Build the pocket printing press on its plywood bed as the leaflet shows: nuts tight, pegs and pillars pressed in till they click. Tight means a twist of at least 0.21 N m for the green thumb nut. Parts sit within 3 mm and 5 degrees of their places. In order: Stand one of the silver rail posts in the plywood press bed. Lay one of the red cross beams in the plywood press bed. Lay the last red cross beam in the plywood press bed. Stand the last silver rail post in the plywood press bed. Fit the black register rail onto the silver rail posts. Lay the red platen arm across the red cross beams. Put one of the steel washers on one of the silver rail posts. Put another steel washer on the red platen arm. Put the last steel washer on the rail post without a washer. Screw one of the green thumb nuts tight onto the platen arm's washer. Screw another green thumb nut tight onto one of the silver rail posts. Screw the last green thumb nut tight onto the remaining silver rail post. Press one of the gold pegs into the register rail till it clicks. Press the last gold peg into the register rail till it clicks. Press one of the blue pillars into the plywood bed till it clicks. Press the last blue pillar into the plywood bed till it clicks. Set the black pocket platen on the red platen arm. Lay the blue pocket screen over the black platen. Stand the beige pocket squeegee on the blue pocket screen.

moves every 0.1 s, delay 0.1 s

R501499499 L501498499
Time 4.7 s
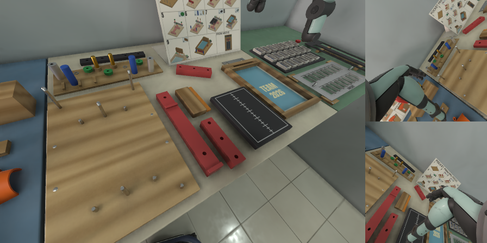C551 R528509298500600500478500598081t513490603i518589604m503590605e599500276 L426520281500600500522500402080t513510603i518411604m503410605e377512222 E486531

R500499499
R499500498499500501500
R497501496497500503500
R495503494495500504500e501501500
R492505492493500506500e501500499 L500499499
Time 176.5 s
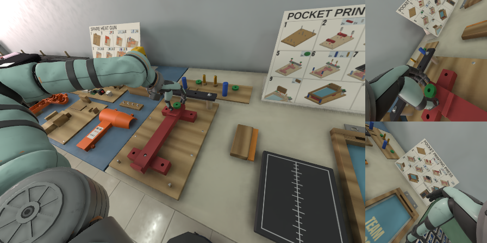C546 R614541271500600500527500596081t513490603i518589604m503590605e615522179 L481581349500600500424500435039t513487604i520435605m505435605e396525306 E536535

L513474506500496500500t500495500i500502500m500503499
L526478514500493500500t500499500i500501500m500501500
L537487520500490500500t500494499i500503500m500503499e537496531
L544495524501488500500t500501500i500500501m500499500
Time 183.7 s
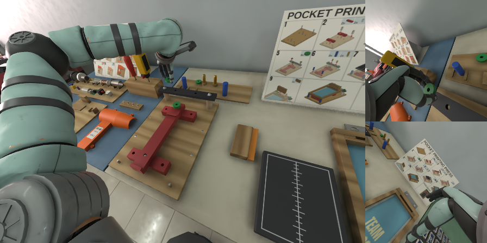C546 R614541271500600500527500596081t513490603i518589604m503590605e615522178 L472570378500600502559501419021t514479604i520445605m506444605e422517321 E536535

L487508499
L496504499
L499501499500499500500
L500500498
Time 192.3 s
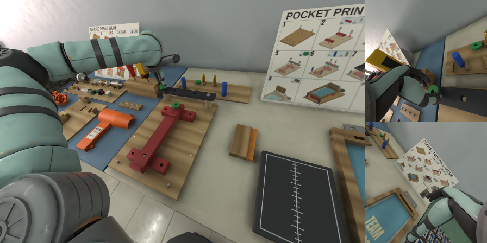C546 R614541271500600500527500596081t513490603i518589604m503590605e614522178 L463576379500600500535500406038t525489604i521438605m506438605e409521316 E536535

L490501517499493500500t491498501
L499501518500492501500t489488501e519495510
L506501515501492501500t490479501
L510502510501492501500t491471500
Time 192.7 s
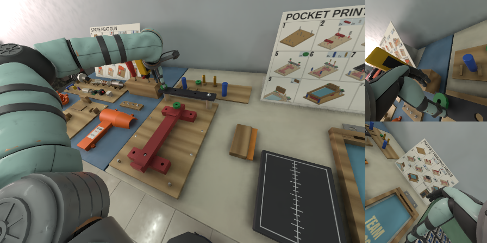C546 R614542271500600500527500596081t513490603i518589604m503590605e614522180 L463575386500600499545499411057t515507604i521438605m506438605e412520319 E536535

L511505501501492500500t496470498
L510504492501493500500t503469498
L504504485501493501500t509470497
L495504483501492501500t513474497
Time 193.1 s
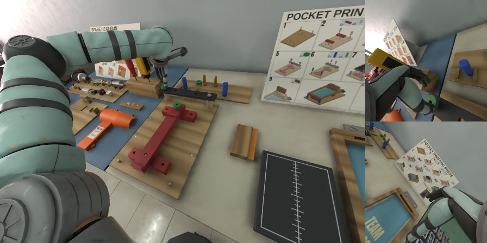C546 R614542271500600500527500596081t513490603i518589604m503590605e615522180 L468575384501600499553499415041t501491603i521438605m506438605e419519321 E536535

L486504487501492500500t513480497
L480504493501493500500t510486497
L477505502500493501500t505489498
L477505511500492501500t500489498
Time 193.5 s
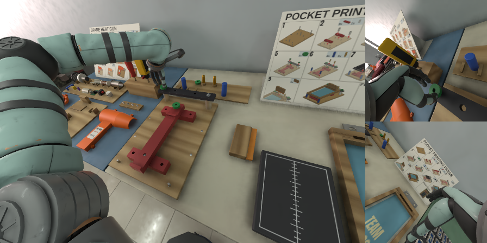C546 R614542271500600500527500596081t513490603i518589604m503590605e614522180 L463575378501600500562499422030t519480604i521438605m506438605e415518320 E536535

L483505517500492501500t496485497
L491506520501492501500t495478496
L500506518501492502500t496470496
L507505512501492502500t501463495
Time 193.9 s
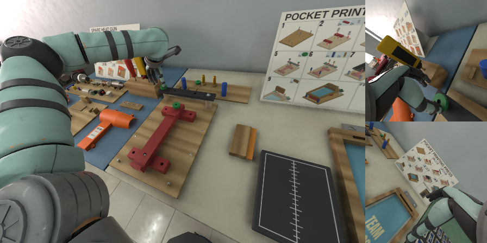C546 R614542271500600500527500596081t513490603i518589604m503590605e614522180 L461575384502600499571498429050t510500604i521438605m506438605e417519321 E536535

L510504504501492502500t507460494
L510504495502492501500t513459493
L504504488502492501500t516462492
L498504486501492501500t518468492
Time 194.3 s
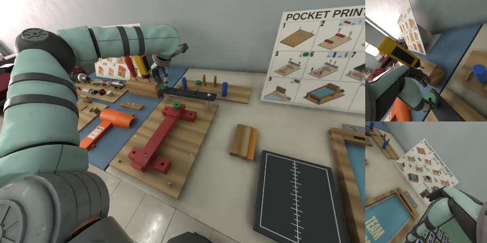C546 R614542271500600500527500596081t513490603i518589604m503590605e614522180 L466575383501600499577498436035t501486603i521438605m506438605e425517324 E536535

L495505491501495501500t516474492
L494505498501498501500t512480492
Lt510484494
Lt508486495
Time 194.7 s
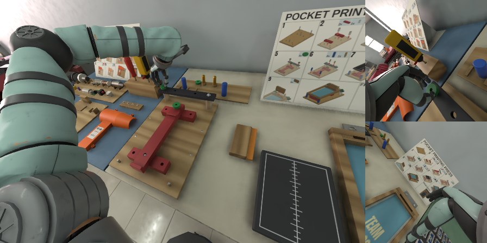C546 R614542271500600500527500596081t513490603i518589604m503590605e614522180 L466575378501600500581499442022t514473602i521438605m506438605e424516323 E536535

Lt508488496
L498505502t507489496
L500505501t503493499i499504500m500503500
L500505501t499502501i499506500m500505500
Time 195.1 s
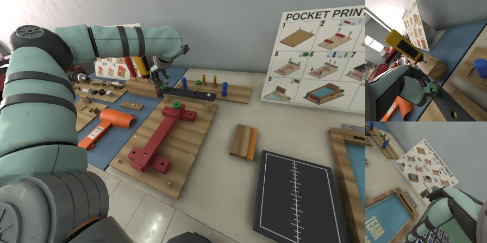C546 R614542271500600500527500596081t513490603i518589604m503590605e615522180 L467575378500600500581499442022t515473602i520438605m506438605e425516323 E536535

Lt499505502i500506500m500505500
Lt499506502i500506500m500505500
Li500500499m500505500
Lm500503500
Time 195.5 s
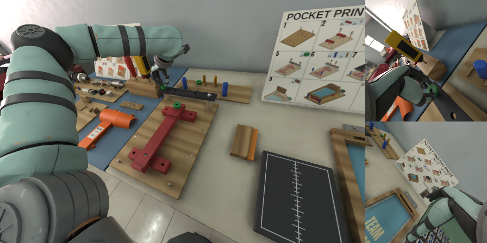C546 R614542271500600500527500596081t513490603i518589604m503590605e615522179 L467575378500600500582500442017t513474603i520444606m506444605e426515323 E536535

Lt500498500i499505499m500503499
Lt501491498i499509498m499506497
L499506499500502500500t502486496i499511498m499509496
L499506499500516500500e490502497
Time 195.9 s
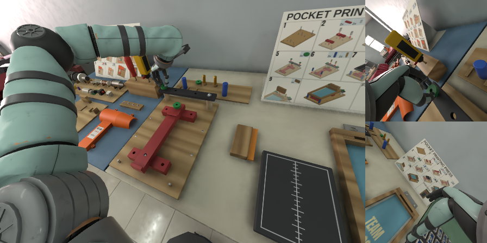C546 R614542271500600500527500596081t513490603i518589604m503590605e615522179 L467575378500600500581500442016t512473603i520445605m505445605e426515323 E536535

L499506500499531501500m500508497e477507493
L499506499499537501500
L499506499500539500500
L499506499500539499500t501491498i499507498m500505498
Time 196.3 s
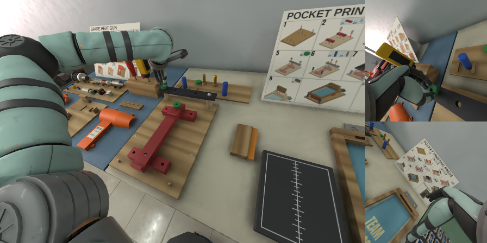C546 R614541271500600500527500596081t513490603i518589604m503590605e615522179 L467575378500600500555500416015t513473603i520446605m505445605e417517320 E536535

L499506499500536500500t501495499i499505499m500504499
L499506499500523500500
hold
L500506499499502500500t499493498i499507498m500504498
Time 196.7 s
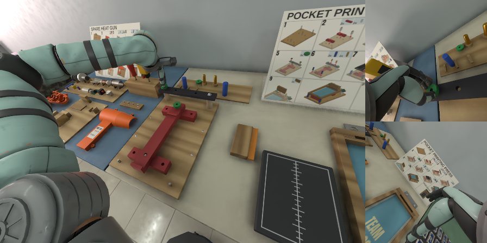C546 R614541271500600500527500596081t513490603i518589604m503590605e615522179 L467575378500600501510501401015t515473603i520445606m505445605e406522315 E536535

hold
Lt499491497m500505497
L500506499500503500500t499490497i499508498
L500506499500515500500t499489496i499509497m501506497
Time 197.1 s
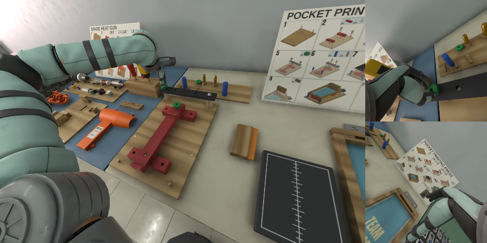C546 R614541271500600500527500596081t513490603i518589604m503590605e615522179 L467575378500600500508500400015t515473603i519445605m504445605e406522314 E536535

L499506499499529500500t500488496
L499506499499535500500t500487495i499510497m501507497
L500506499500536500500
L500506498500536500500
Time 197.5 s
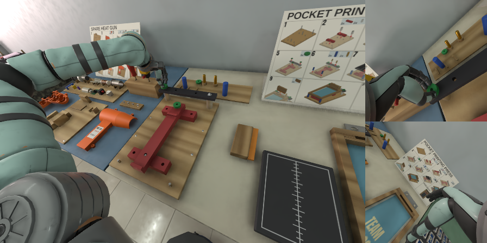C546 R614541271500600500527500596081t513490603i518589604m503590605e615522179 L467575378500600500468500405015t516473603i519445605m505445604e401523311 E536535

L501506498500534500500
L501506498500522500500
hold
hold
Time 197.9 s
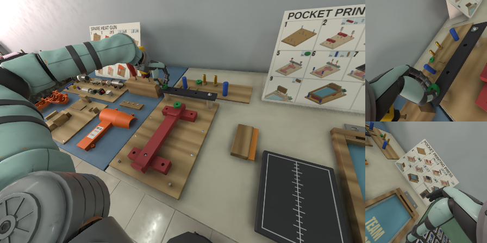C546 R614541271500600500527500596081t513490603i518589604m503590605e615522179 L467575378501600500435501424015t520474603i519446605m505447604e399525309 E536535

hold
L501506497499513501500
L501506497499523501500
L501506496500517501500
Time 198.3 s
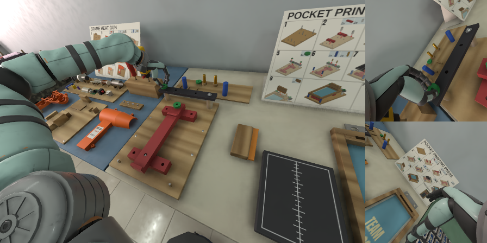C546 R614541271500600500527500596081t513490603i518589604m503590605e615522179 L467575378501600500427500432015t520474603i519446604m505447604e399525309 E536535

L500506496500507501500
hold
hold
L499507497499513501500
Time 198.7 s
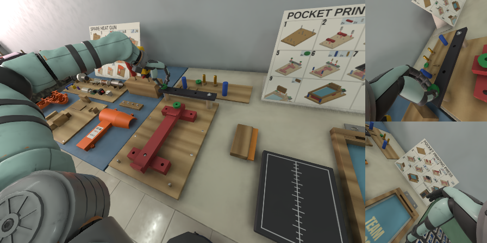C546 R614541271500600500527500596081t513490603i518589604m503590605e615522179 L467574378501600501421501439015t521474603i518447604m505447604e399525310 E536535

L499507497499523501500
L499507497499517501500
L498507498
hold
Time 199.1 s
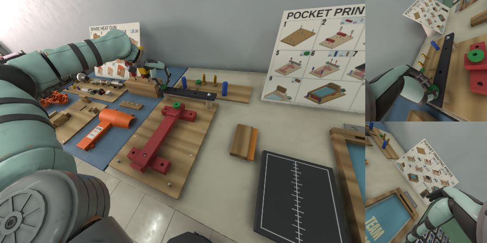C546 R614541271500600500527500596081t513490603i518589604m503590605e615522179 L467574378502600500410501457014t522474603i518448604m505446604e401525311 E536535

hold
Lt496486496i500506499m500506498
Lt495492498i501502500m500502499
Lt493503500i501493501m500494500
Lt492512501i502488501m500489501
L498507498500501502500t491514501i502486501m500489501
Lt492513501i502485502m500494501
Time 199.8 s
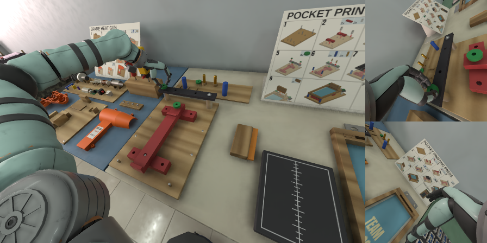C546 R614541271500600500527500596081t513490603i518589604m503590605e615522179 L467575378501600500410501457020t518476603i518446603m505441604e401525312 E536535

Lt497506501i502485503
Lt499501500i503484503
L501498499t501499500i501497500
L500485498t501498500i499504500e503494500
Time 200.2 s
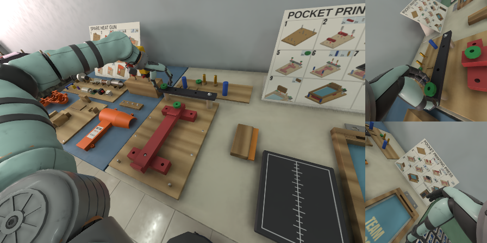C546 R614541271500600500527500596081t513490603i518589604m503590605e615522179 L467577377500600500410500457043t512488605i521430606m505435605e401525311 E536535

L501475498500499500500t501498500i499502500m500501500
L508478504500493500500
L516487511500487500500t500494499i500502499m500503499
L520494515500483500500t500499500i500502500m500501500
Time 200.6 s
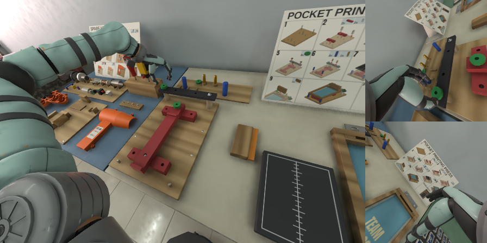C546 R614541271500600500527500596081t513490603i518589604m503590605e615522179 L468569379500600500411500453039t513486604i520432606m505436605e403523312 E536535

L521499515500482500500t500497500i500502500m500502500
L521500514501482500500t500502500i500502500m500499500
L521501514501481500500t500502500i500502500m500499500
L522502514501481500500
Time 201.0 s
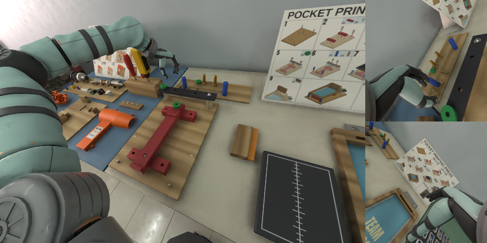C546 R614541271500600500527500596081t513490603i518589604m503590605e615522178 L477568385500600499427499432035t513483604i520435605m505437605e410521316 E536535

L522504514501482500500
L521505515501482500500
L521506515501481500500
L522505514501481500500e537494511
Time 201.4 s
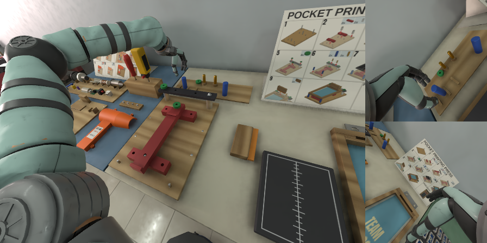C546 R614541271500600500527500596081t513490603i518589604m503590605e615522178 L487571392500600499448499414036t513485604i520436605m505436605e421518321 E536535

L521505514501482500500
L521507514501482500500
L521510514501481500500
L521515514501481500500
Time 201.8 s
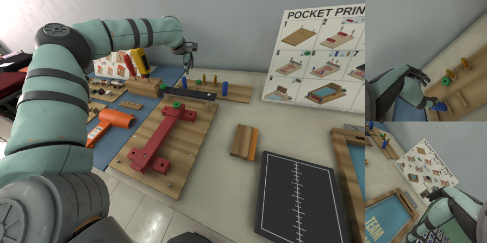C546 R614541271500600500527500596081t513490603i518589604m503590605e615522178 L496573399500600499474499403036t513485604i520436605m505436605e436517325 E536535

L519521513501483501500
L513525508500489501500
L505525504500494500500
L500517501
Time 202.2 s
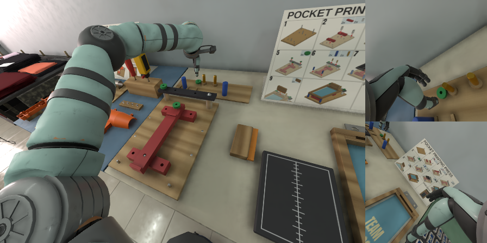C546 R614541271500600500527500596081t513490603i518589604m503590605e614522178 L504582404499600499497499400036t513485604i520436605m505436605e452522328 E536535

L499507499
L499502498
hold
hold
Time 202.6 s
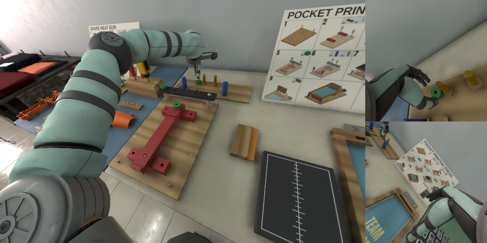C546 R614541270500600500527500596081t513490603i518589604m503590605e615522178 L505587405500600499500499400036t513485604i520436605m505436605e454524329 E536535

hold
L499499499
hold
L499500499
L499505499
L499510499
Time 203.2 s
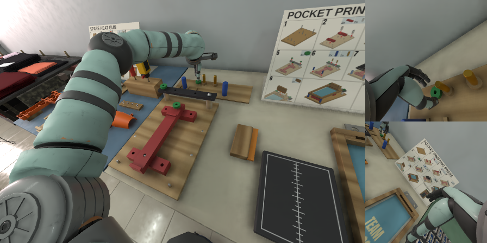C546 R614541271500600500527500596081t513490603i518589604m503590605e615522178 L505588405500600499499499400036t513485604i520436605m505436605e454524329 E536535

L499512499e506507501
L499512499e508506501
L499507498e506505501
hold
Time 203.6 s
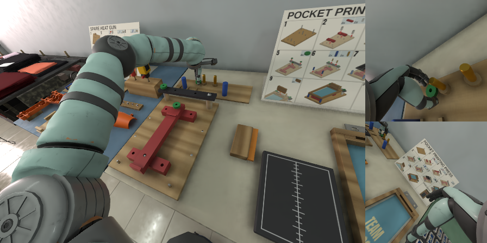C546 R614541271500600500527500596081t513490603i518589604m503590605e615522178 L505593405500600499500499400036t513485604i520436605m505436605e455526329 E536535

hold
L499498499t500498500i500503500m500502500
Lt500495500i500505500m500505500
Li500505500
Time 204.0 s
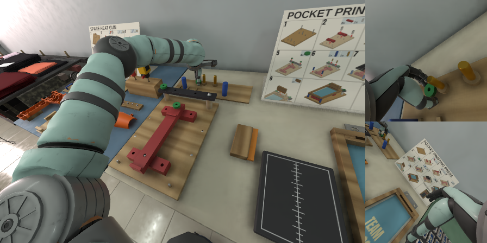C546 R614541271500600500527500596081t513490603i518589604m503590605e615522178 L505594405500600499500499400034t513484604i520438605m505437605e455526330 E536535

Lt500496500i500505500m500505500
Lt500497500i500505500m500505500
Lt500497500i500505500m500505500
Lt500501500i499500500m500502500
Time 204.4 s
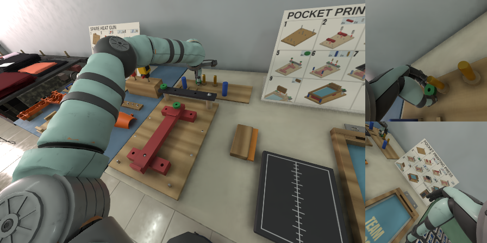C546 R614541271500600500527500596081t513490603i518589604m503590605e614522178 L505594405500600499499499400025t513481604i520443605m505443605e455526329 E536535

Lt500495499i499502499m500501499
Lt501489498i499504499m500503499
Lt501485497i500506499m500505498
L499497499t501487497i500506498
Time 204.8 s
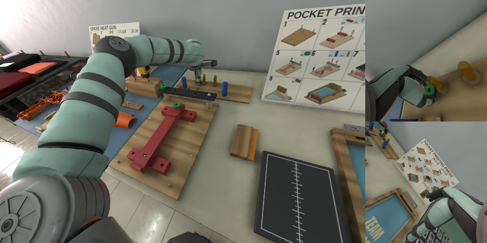C546 R614541271500600500527500596081t513490603i518589604m503590605e615522178 L505594405500600499499499400023t513479604i520443605m505444605e455526329 E536535

L499491499t501487497i499509498m500507498
L499485499
L500483498t502487497
L500484498i499508498
